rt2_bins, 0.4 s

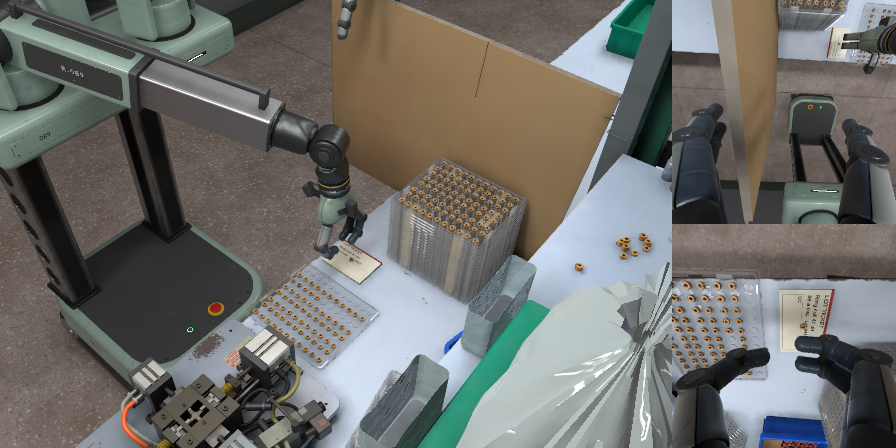R 664 80 71, 11 0 -99, -6 100 -1, 24, tips 0 -22 129, 12 18 130, -12 18 130. L 523 323 425, 0 0 -100, 0 -100 0, 126, tips 0 75 145, 12 -74 147, -12 -74 147. Camera 1249 -600 1034, -47 53 -71, 75 66 -1

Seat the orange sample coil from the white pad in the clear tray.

0 133 146 107 129 128 131 210 128 130 129 128 129 129 128 129 128 128 128 128 128 128 128 0 128 128 128 128 128 128 128 128 128
